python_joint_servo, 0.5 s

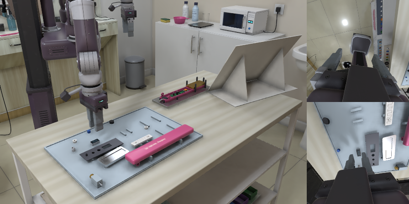R joints 94 24 58 76 1 23 -119, 34 -548 77, 1 1 -100, 39 -92 -1, 25. L joints -16 14 10 130 0 26 16, 332 107 236, 0 0 -100, 0 -100 0, 94. Torso joints 818. Base. Camera -70 -1414 572, 30 85 -43, 94 -34 0
right.servo_j([1.649, 0.410, 1.006, 1.330, 0.025, 0.407, -2.072])
right.gripper.move(0.025)
left.servo_j([-0.285, 0.245, 0.167, 2.275, 0.003, 0.456, 0.282])
left.gripper.move(0.094)
torso.move(0.818)
base.move(0.000, 0.000, 0.000)

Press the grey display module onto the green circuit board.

right.servo_j([1.663, 0.487, 1.008, 1.276, 0.006, 0.372, -2.067])
left.servo_j([-0.285, 0.244, 0.168, 2.275, 0.001, 0.455, 0.284])
